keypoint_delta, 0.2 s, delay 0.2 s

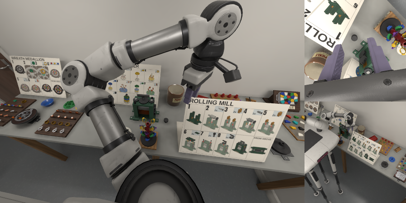R 143 260 277, 1 100 0, -71 0 -70, 40. Base. Head 9 46. Camera 1457, 0 72 70, 100 0 0

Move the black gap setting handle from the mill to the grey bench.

R423512561486499512511499492 B500500500 E499500
